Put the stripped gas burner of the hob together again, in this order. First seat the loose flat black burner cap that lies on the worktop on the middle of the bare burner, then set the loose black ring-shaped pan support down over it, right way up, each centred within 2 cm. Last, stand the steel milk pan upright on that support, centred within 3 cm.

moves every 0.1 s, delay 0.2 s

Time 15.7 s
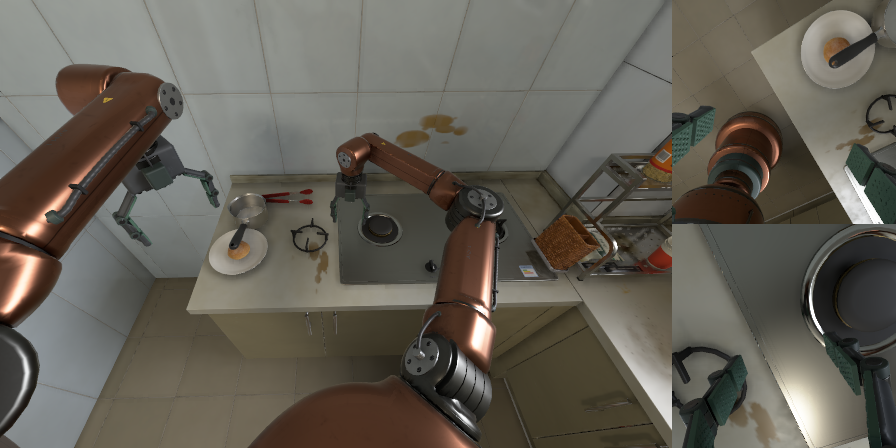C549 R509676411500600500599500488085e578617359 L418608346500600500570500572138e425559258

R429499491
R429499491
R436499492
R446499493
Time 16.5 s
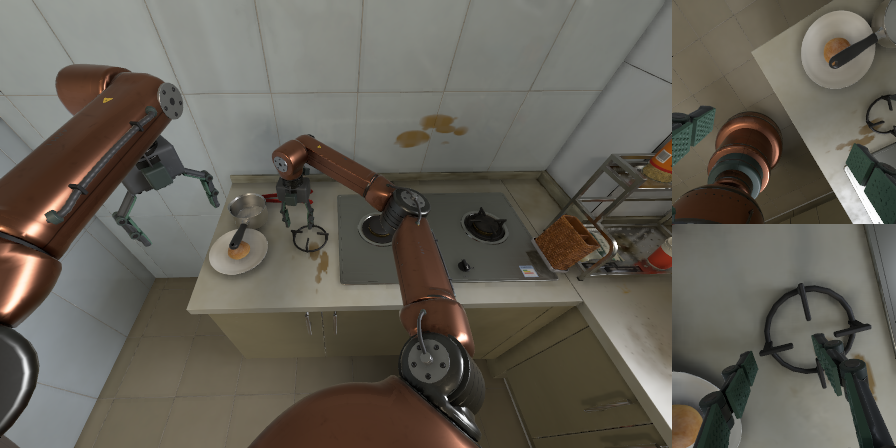C549 R466676406500600500599500488066e542625367 L418608346500600500570500572138e425559258

hold
hold
R500509499
R501517499
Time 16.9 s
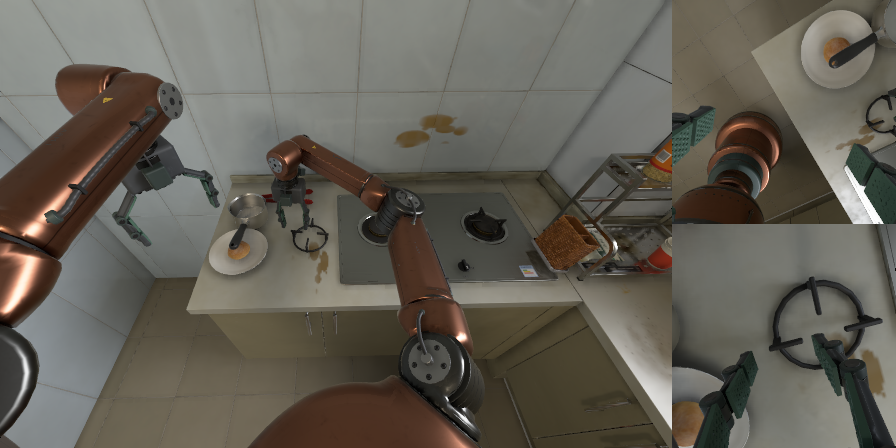C549 R464676406500600500599500487066e540625367 L418608346500600500570500572138e425559258

R501523499
R501522500
R500514500
R501507499
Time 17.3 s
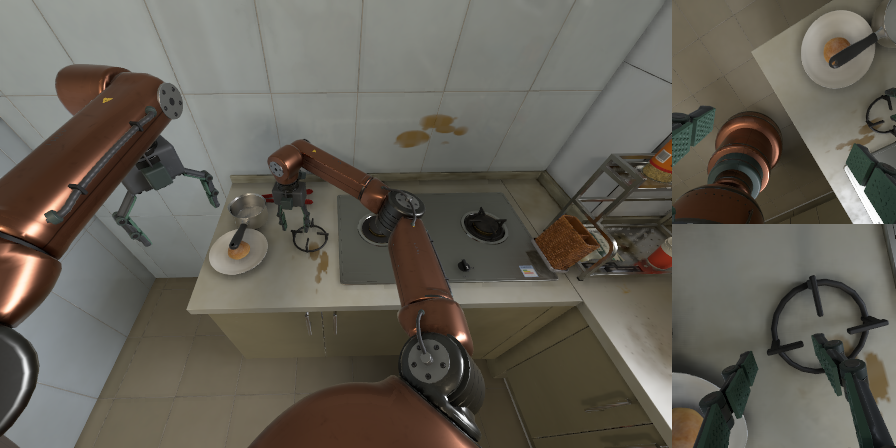C549 R464681406500600500599500487066e541628367 L418608346500600500570500572138e425559258

hold
R500500499501499500464
hold
hold
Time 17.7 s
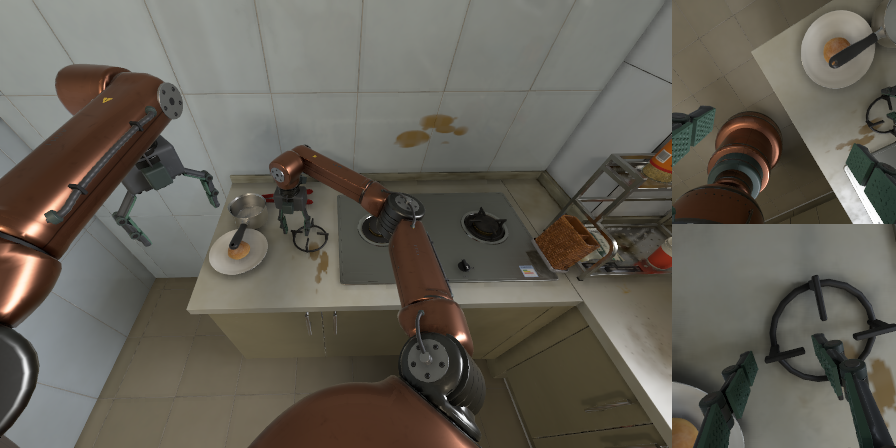C549 R464684406500600500599500487066e541628367 L418608346500600500570500572138e425559258

R500499500500500500500
hold
hold
hold
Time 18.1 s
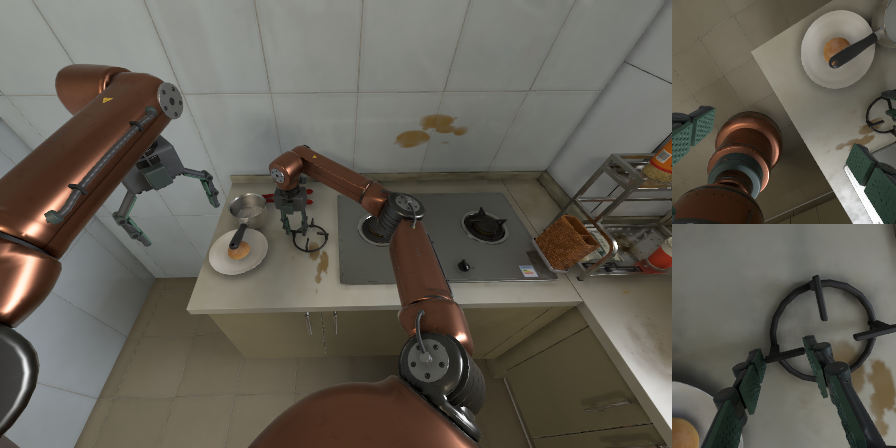C549 R464684406500600500599500488043e541628367 L418608346500600500570500572138e425559258

hold
R500498499
R500492499
R500484499
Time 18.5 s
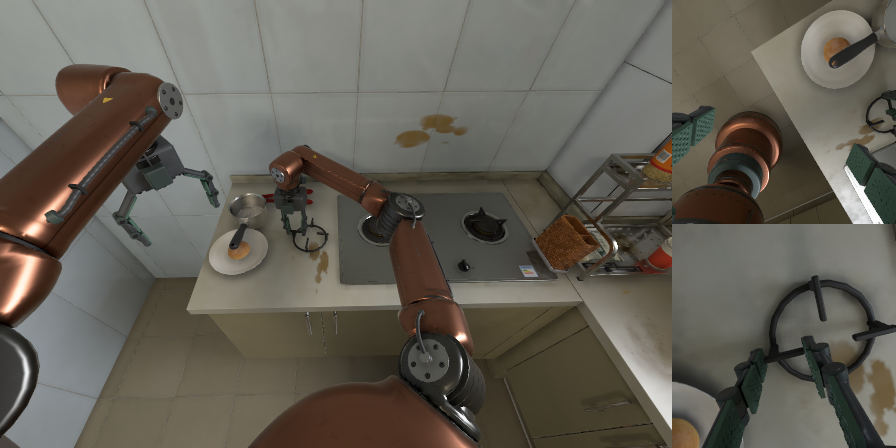C549 R464684406500600500599500488043e541628367 L418608346500600500570500572138e425559258

R500469500
R500460500
R500466499
R500480499
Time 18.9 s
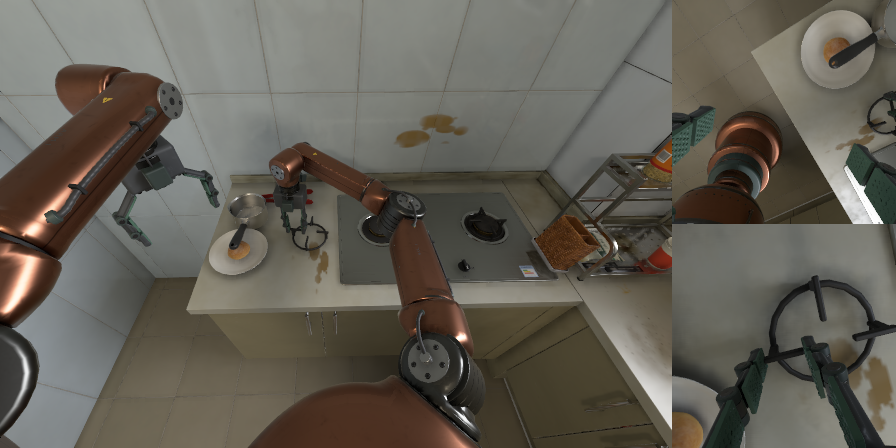C549 R464679406499600500599501488043e541625367 L418608346500600500570500572138e425559258

hold
hold
R500498499
R500498499500500499500
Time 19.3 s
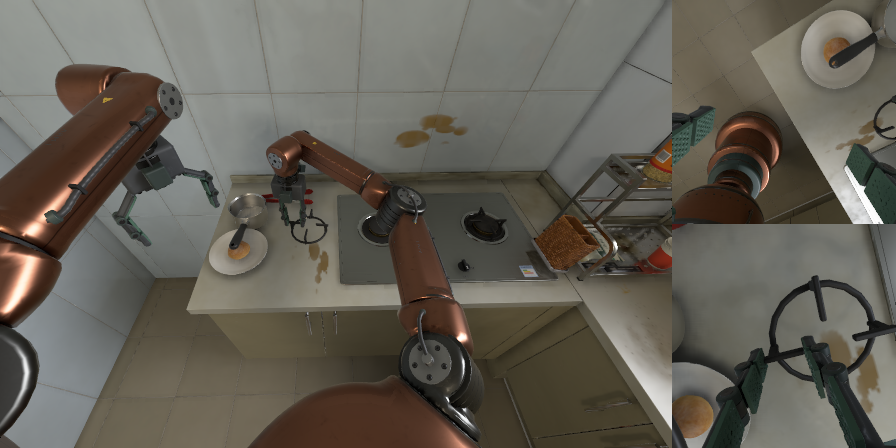C549 R464672406499600500599501488043e541623367 L418608346500600500570500572138e425559258

hold
hold
R512498501
R526496503
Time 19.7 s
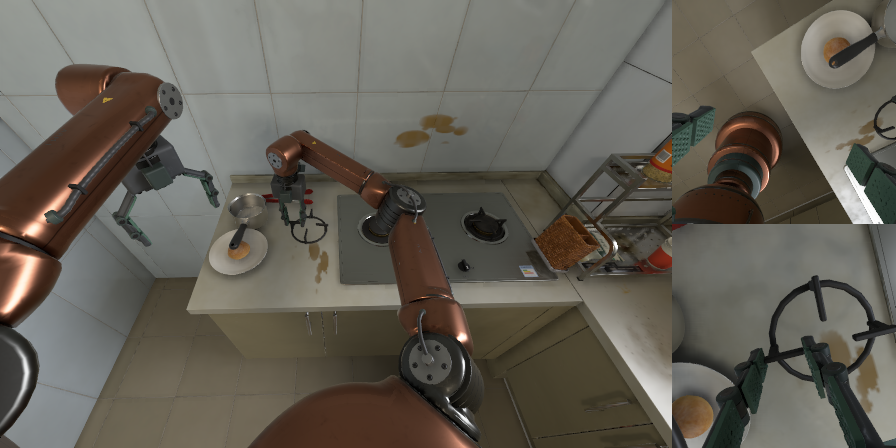C549 R464672406500600500599500488043e540623367 L418608346500600500570500572138e425559258

R543495506
R555494508
R562495509
R564494509
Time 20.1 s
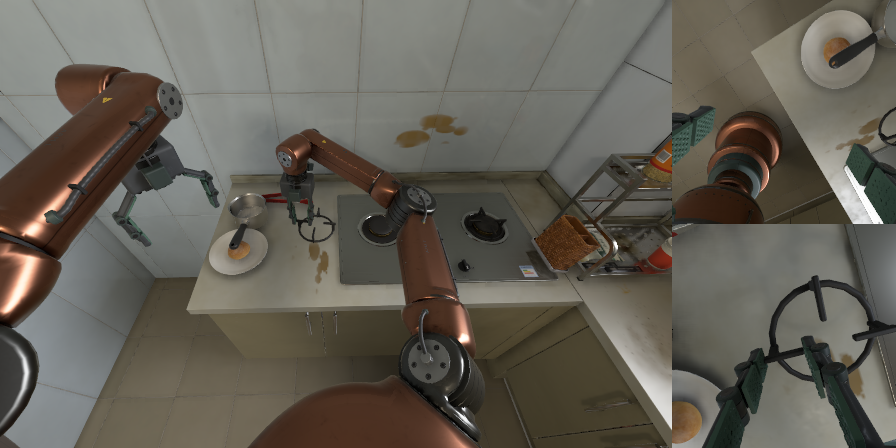C549 R475671408500600501599500488043e551621367 L418608346500600500570500572138e425559258

R564493509
R565493509
R565493510
R565494510
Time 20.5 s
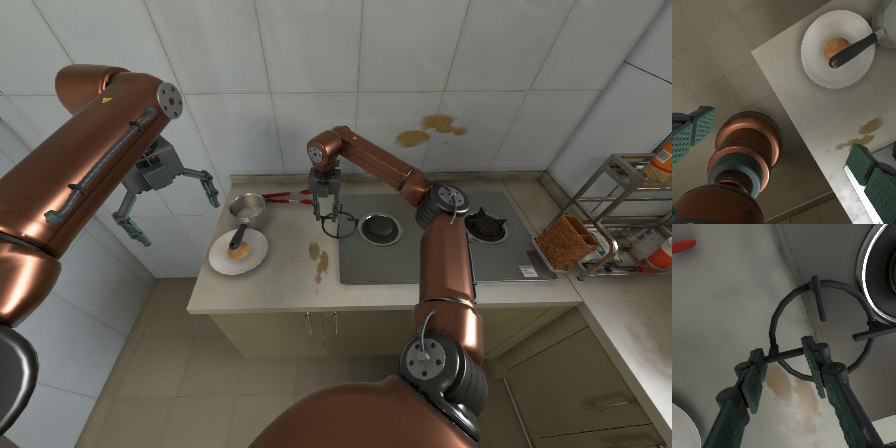C549 R494670410499600500599501488043e564619364 L418608346500600500570500572138e425559258

R565495510
R563498509
R555509508500500498500
R545522506
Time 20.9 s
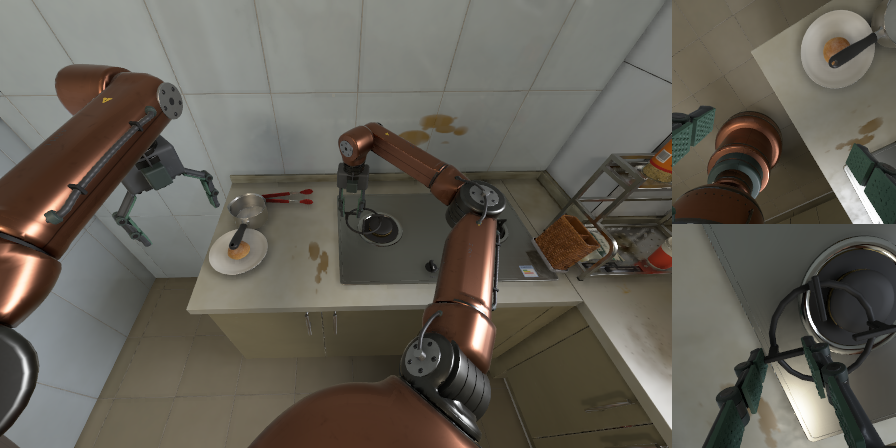C549 R516669414499600500599501488043e580612358 L418608346500600500570500572138e425559258

R528530503
R515530501
R505524500
R501518499
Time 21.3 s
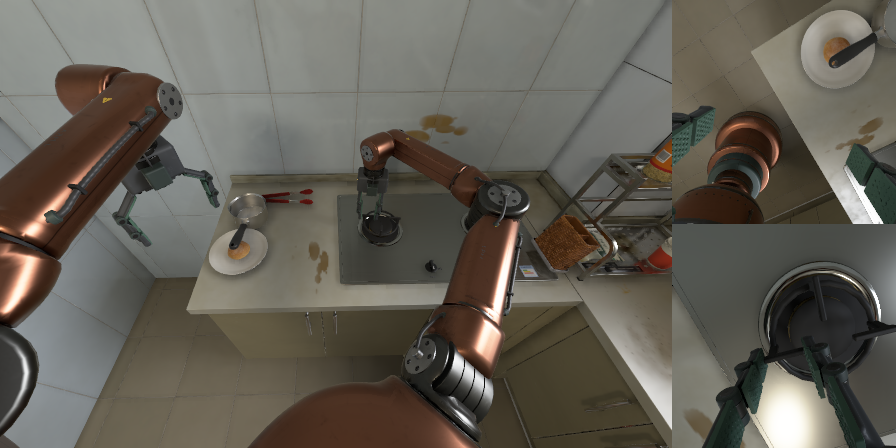C549 R530678416500600500599500488043e589608352 L418608346500600500570500572138e425559258

hold
R500504499
R500500499
hold
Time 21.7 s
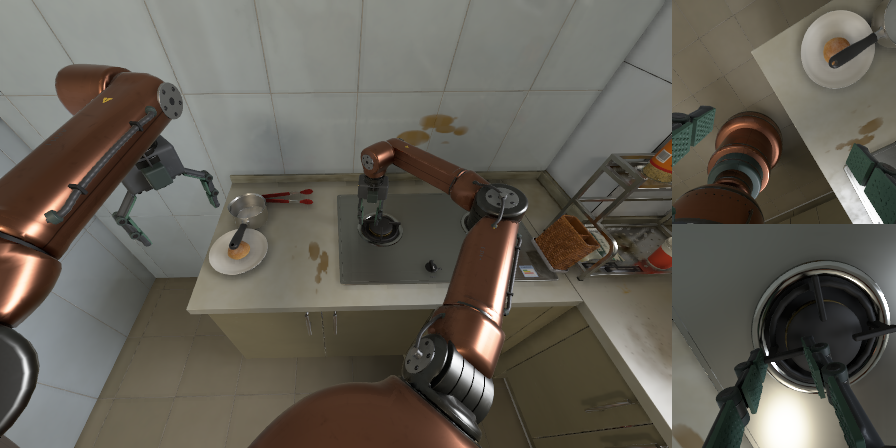C549 R530683416501600500599499488043e589610353 L418608346500600500570500572138e425559258

hold
R500500499500500500517
hold
hold
hold
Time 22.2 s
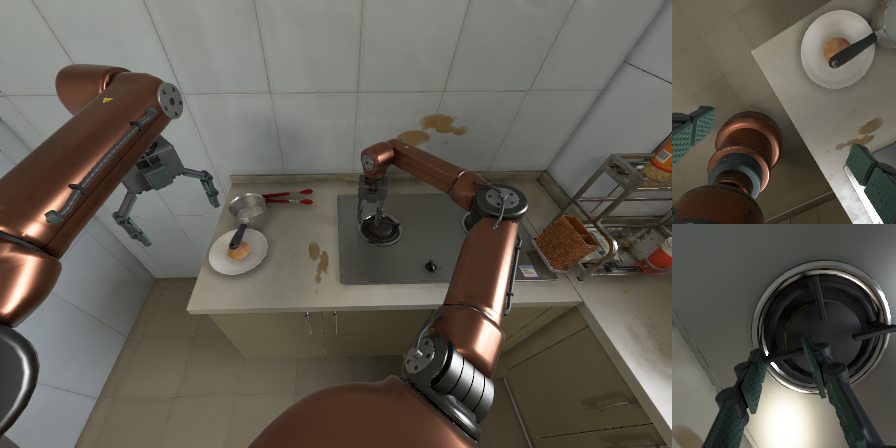C549 R530683416500600500599500488046e589610353 L418608346500600500570500572138e425559258

hold
hold
R499492500
R498479500
R488467500500502501484
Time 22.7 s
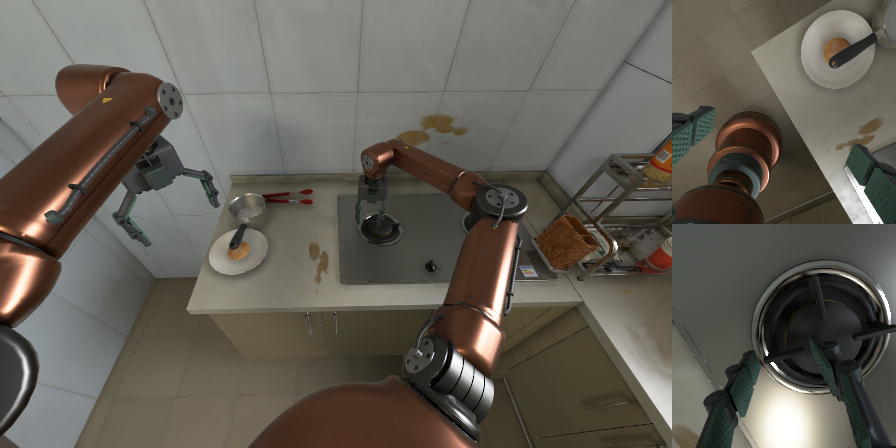C549 R530683416501600500599499488060e590610353 L418608346500600500570500572138e425559258

R471461500500504501500
R453466501500506502500
R439478503501507502500
R433489503501507502500
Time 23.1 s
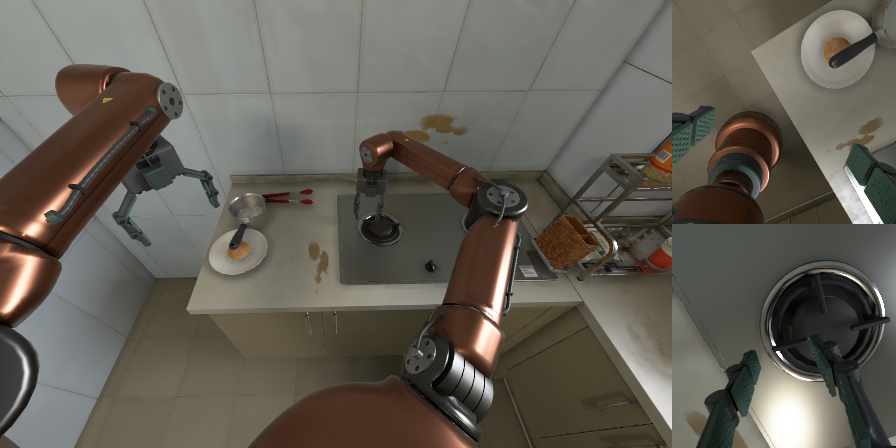C549 R525673416499600500599501485052e585610355 L418608346500600500570500572138e425559258

R429495503501507502500
R429497503501507502500
R428499503501507502500
R428499503501507502500
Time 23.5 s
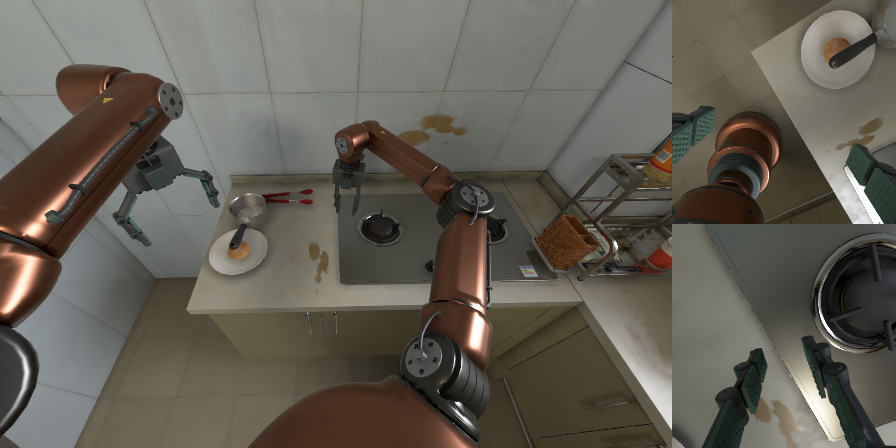C549 R503669418497600501597503477044e568617363 L418608346500600500570500572138e425559258

R429499502502507502500
R429498502502508503500
R429499502502508503500
R429499503502508503500
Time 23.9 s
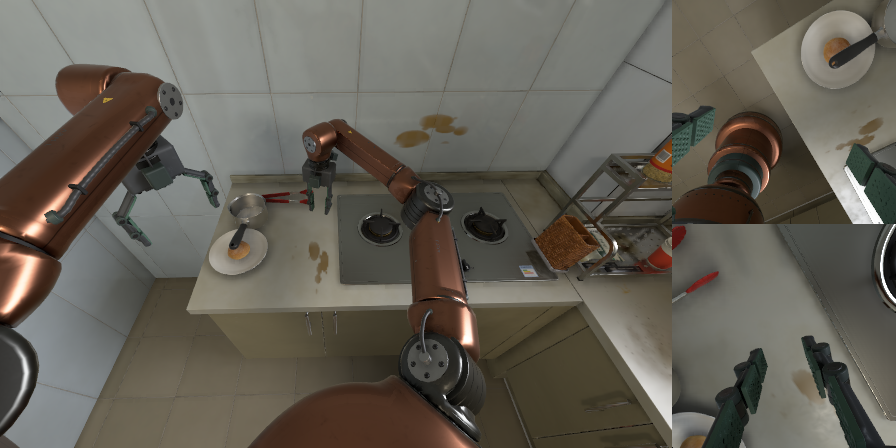C549 R480668419495600501595505469044e548620367 L418608346500600500570500572138e425559258

R429499504502507503500
R429499504502507503500
R430499503502507503500
R437499502502507503500
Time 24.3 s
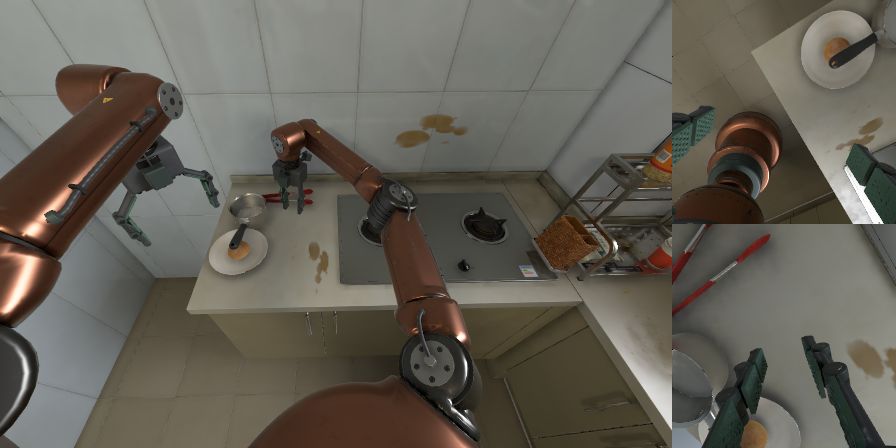C549 R459668420493600503592507462044e532619367 L418608346500600500570500572138e425559258

R447499502502508503500
R463500502502507502500
R479500502
hold
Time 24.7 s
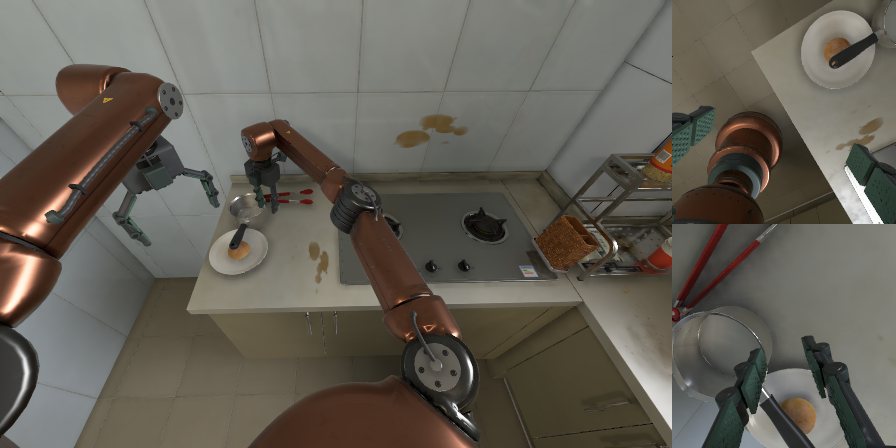C549 R437668421491599504588510454044e509616363 L418608346500600500570500572138e425559258

hold
hold
hold
R499512502
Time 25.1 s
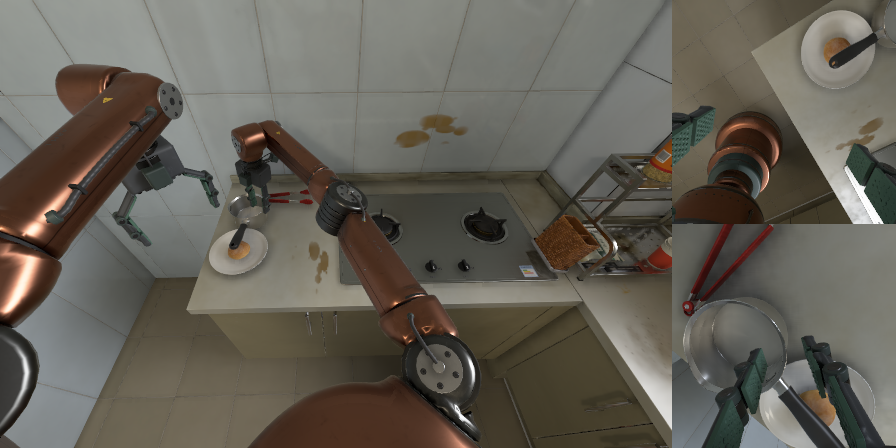C549 R432668422490599506586511451044e503614360 L418608346500600500570500572138e425559258

R499525504500499501500
R498535506
R497535506
R498523504
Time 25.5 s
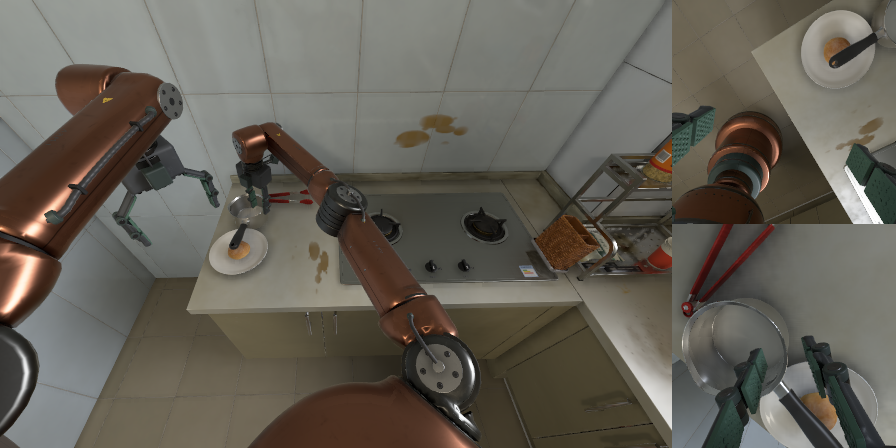C549 R432673423489599506587512451044e502617360 L418608346500600500570500572138e425559258

R499511501
hold
R500500499501500500460
R500500500500500500460
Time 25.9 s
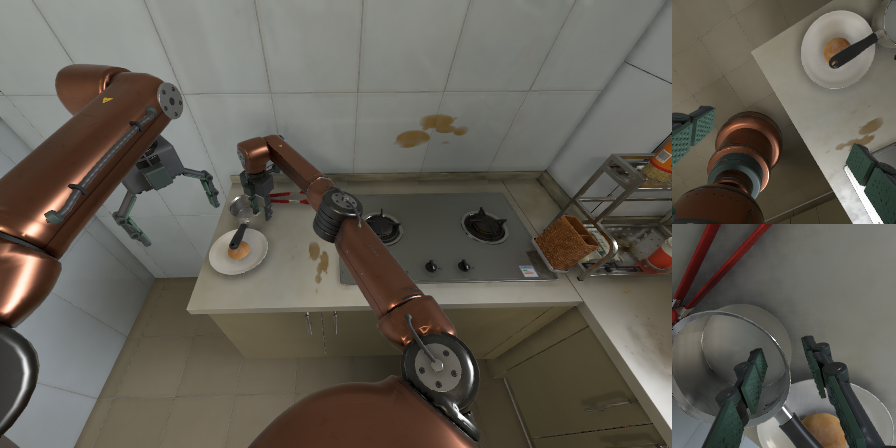C549 R431680424489599505587512452044e501619360 L418608346500600500570500572138e425559258

R500500500500500500460
R500499500500500500462
hold
hold
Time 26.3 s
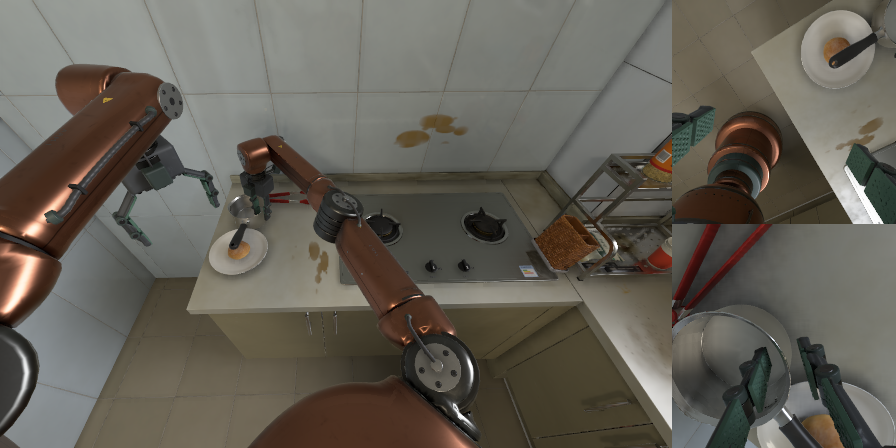C549 R431681424489599506587512452030e500619359 L418608346500600500570500572138e425559258

hold
hold
hold
hold
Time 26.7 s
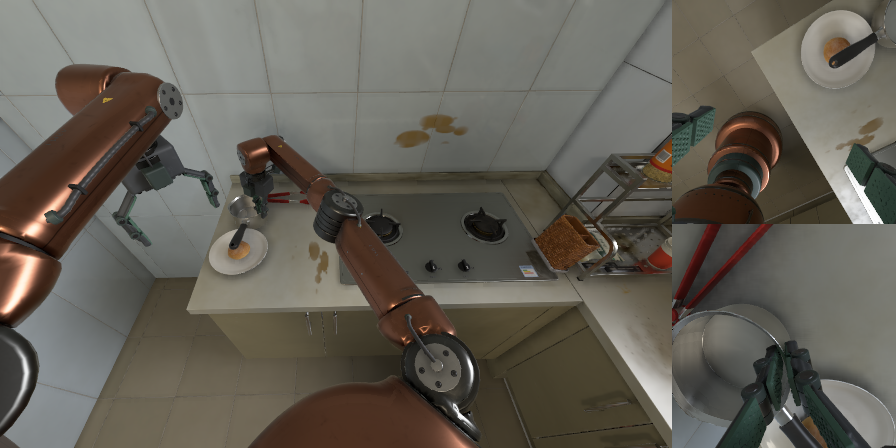C549 R431680424489599506587512452006e501619360 L418608346500600500570500572138e425559258

R500498499
R500493499
R500485500
R500471500
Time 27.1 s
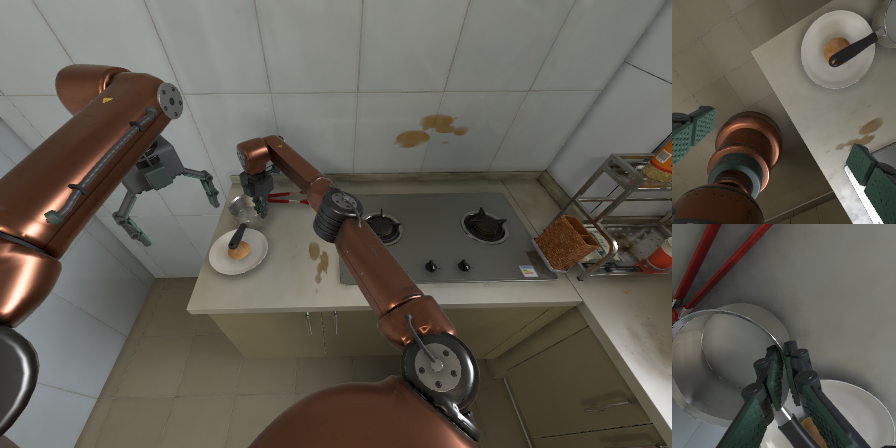C549 R431680424489599506587512452006e501619359 L418608346500600500570500572138e425559258

R499460499
R499457499
R500462499
R500475500
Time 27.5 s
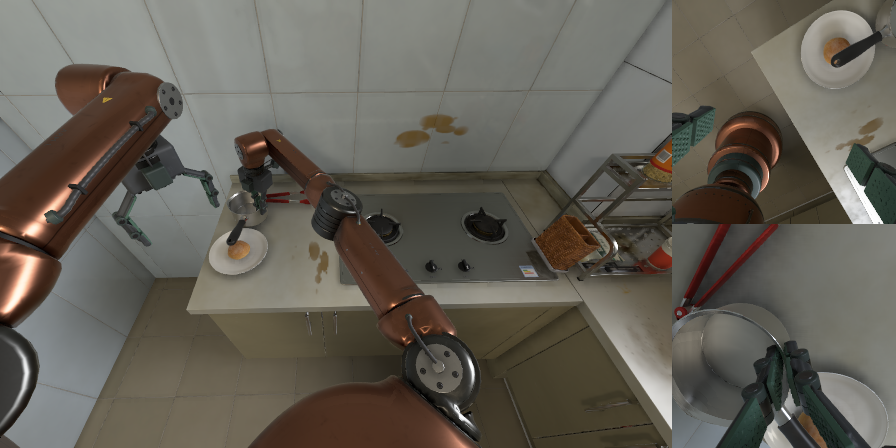C549 R431672424490599506587512452006e499613359 L418608346500600500570500572138e425559258

hold
R500495500
hold
hold
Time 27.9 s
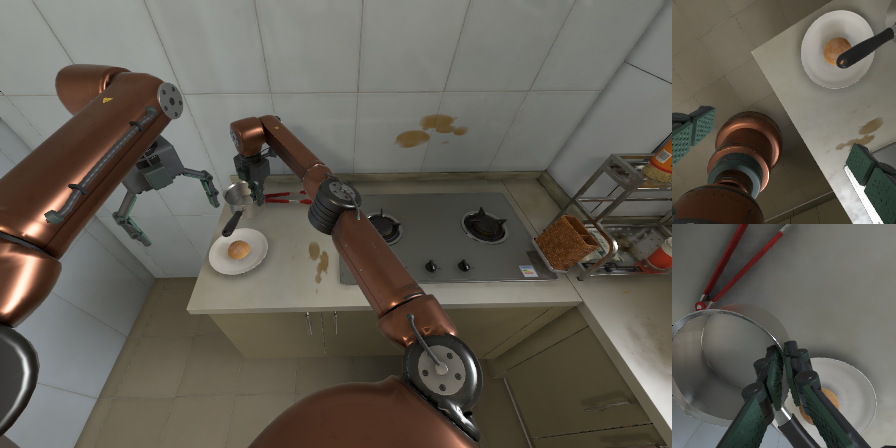C549 R431664424490599506587512452006e498610358 L418608346500600500570500572138e425559258

R513497498
R528497496
R548497495500500502500e570524527
R560497492499500502500
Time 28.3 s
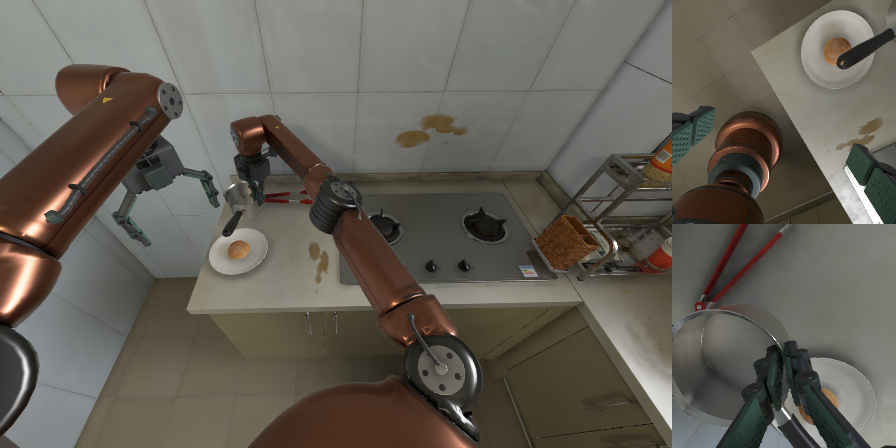C549 R433664424490599506587512452006e500610359 L418608346500600500570500572138e425559258

R568496491
R570495490
R571496490
R571496490
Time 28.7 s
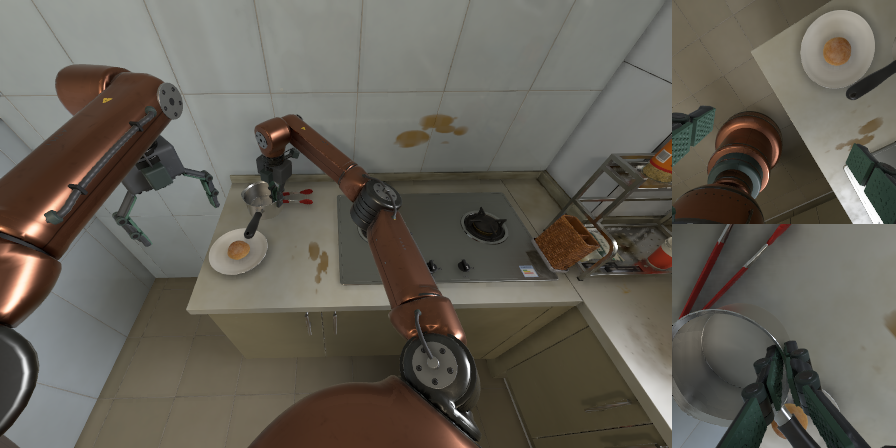C549 R451664421489599507587513452006e524618366 L418608346500600500570500572138e425559258

R570496490
R570496490
R570496490
R571496490
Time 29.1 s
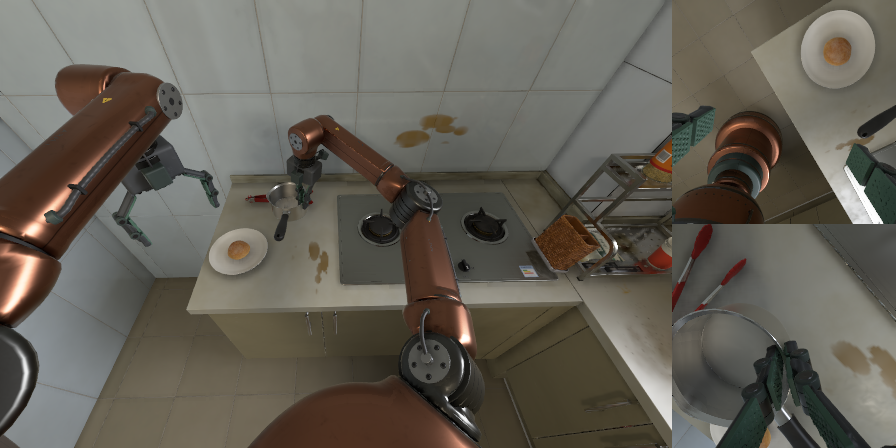C549 R474663418488599506587513452006e549619367 L418608346500600500570500572138e425559258

R571496490
R570496490
R570496490
R570496490
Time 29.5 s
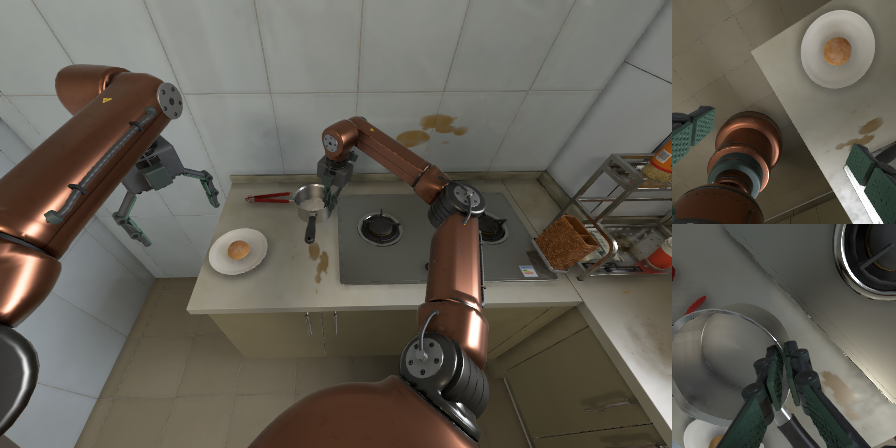C549 R498663415488599506587513452006e571616362 L418608346500600500570500572138e425559258

R570495491
R569495490
R568495490
R567496490
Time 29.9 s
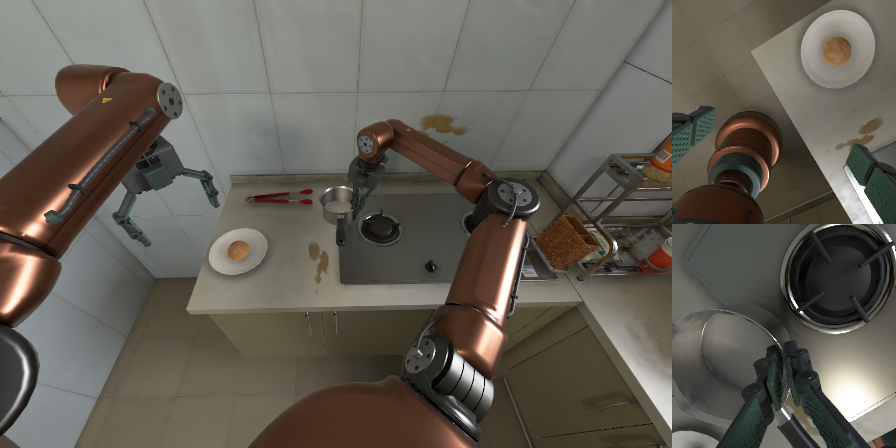C549 R524662411488599506587513452006e594599347 L418608346500600500570500572138e425559258

R567498491
R564501492
R554507494
R539512495
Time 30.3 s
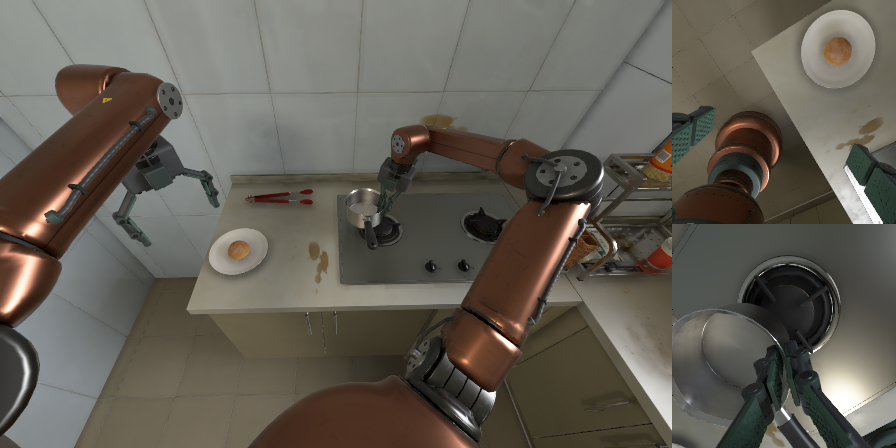C549 R546662408488599506587513452006e597573333 L418608346500600500570500572138e425559258

R522515496
R510515498
R503509499
R501504499
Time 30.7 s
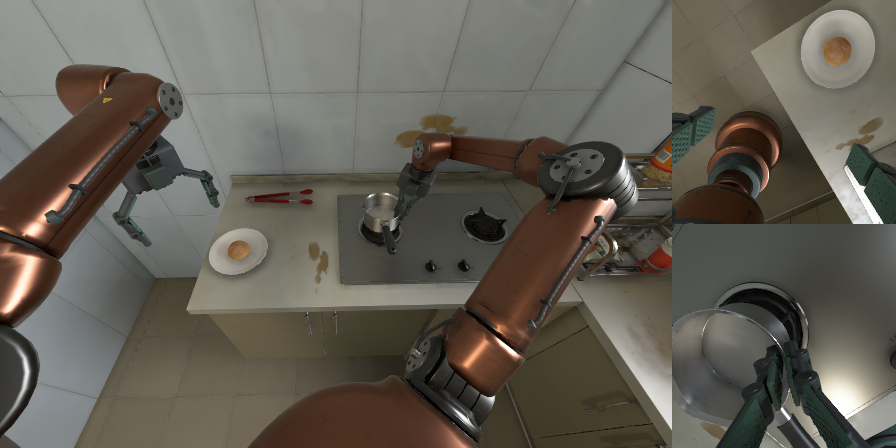C549 R556667407489599506587513452006e597570329 L418608346500600500570500572138e425559258

hold
hold
hold
hold
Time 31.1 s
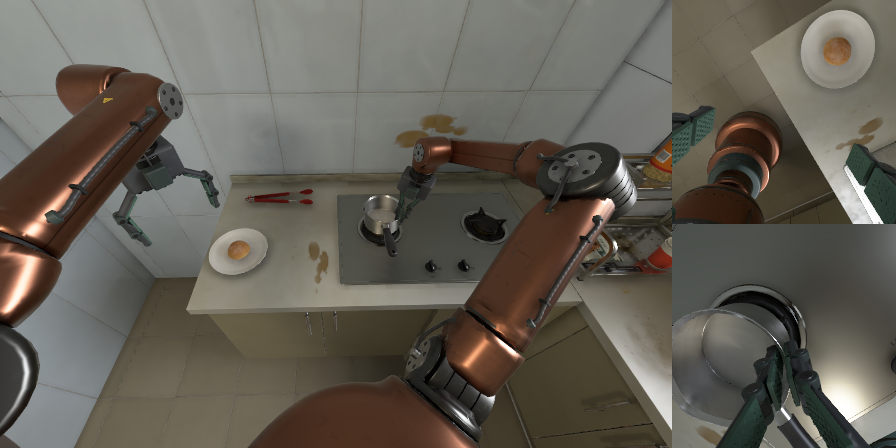C549 R556669407489599506587512452006e597570329 L418608346500600500570500572138e425559258

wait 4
R499499500500500500532
hold
hold
hold
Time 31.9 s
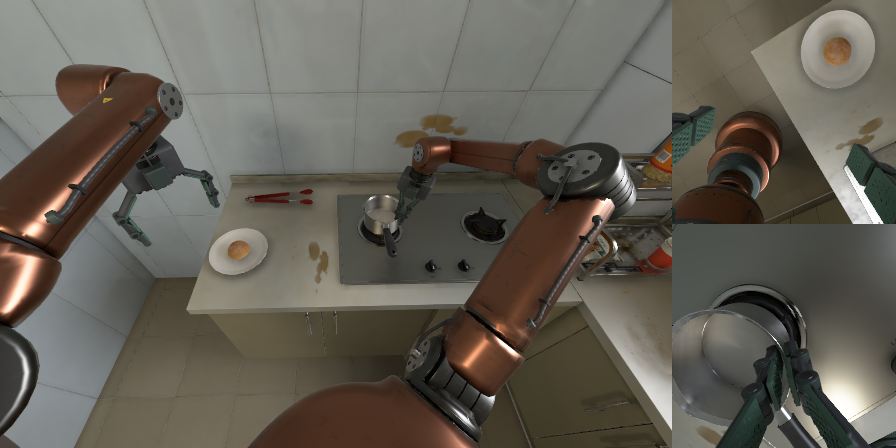C549 R556669407489599506587512452008e597571329 L418608346500600500570500572138e425559258

R500500499
hold
hold
hold
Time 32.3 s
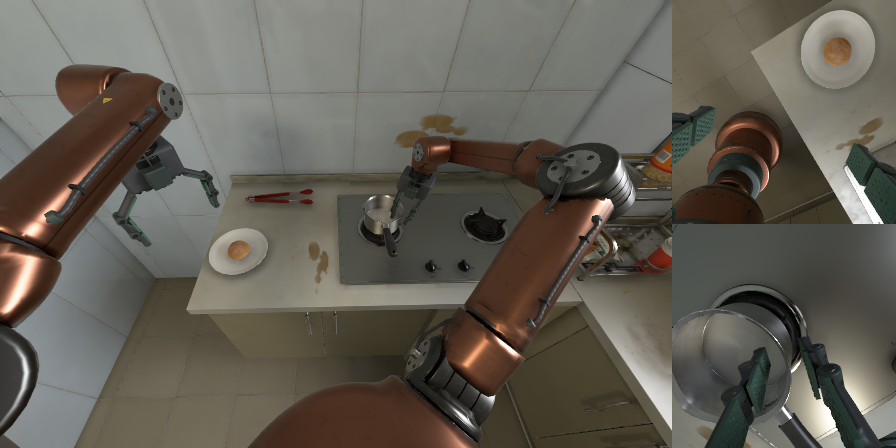C549 R556669407489599506587512452038e597571330 L418608346500600500570500572138e425559258

R500494499
R502483498
R503468497
R505454497
R506445497
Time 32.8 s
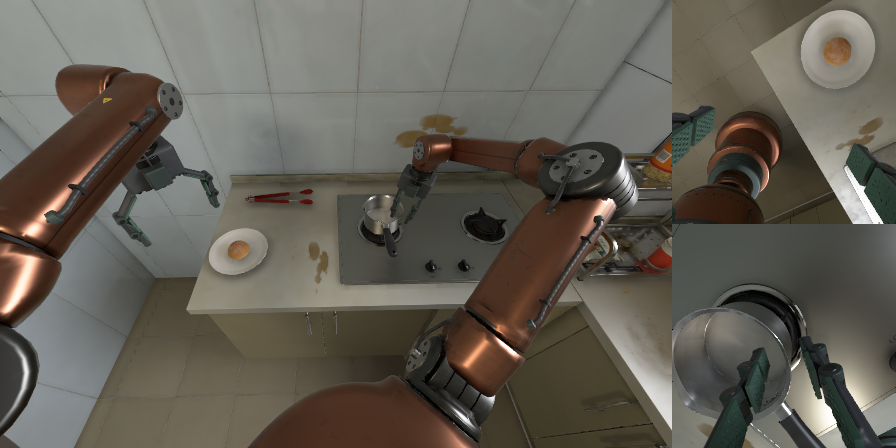C549 R556666407489599506587512452038e597570329 L418608346500600500570500572138e425559258

R506443497
R505448496
R505457497
R503470497
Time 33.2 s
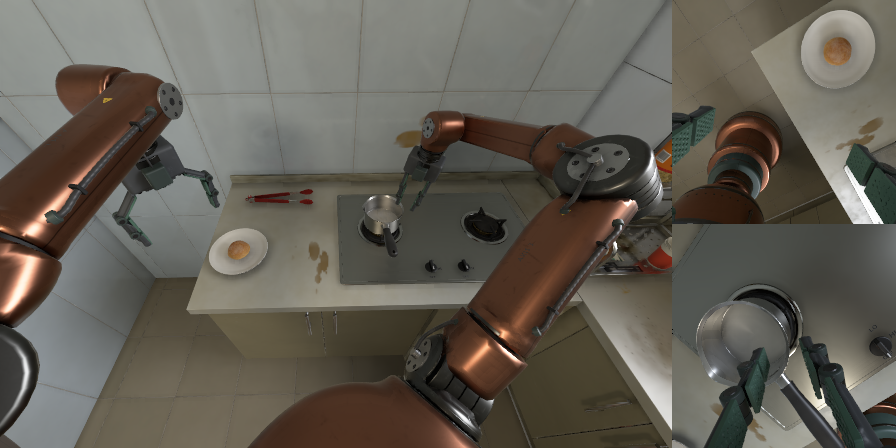C549 R558646406489599506587513452038e597563322 L418608346500600500570500572138e425559258

hold
hold
hold
R500499500
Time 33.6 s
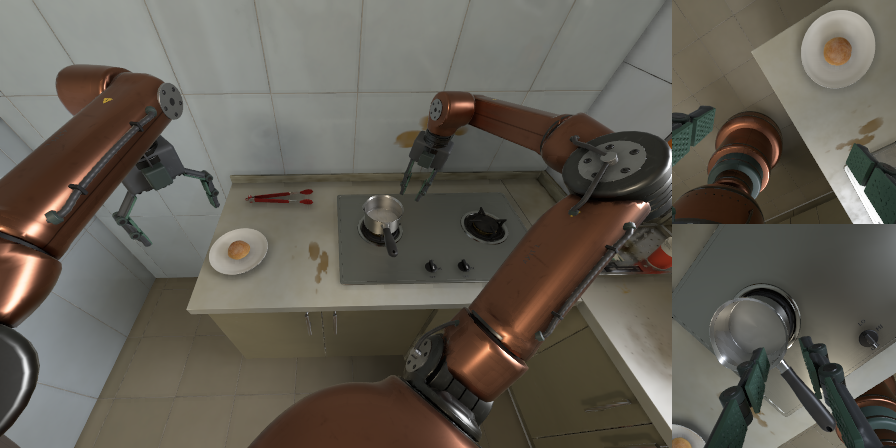C549 R559639405489599506587513452038e597561320 L418608346500600500570500572138e425559258

hold
hold
hold
hold
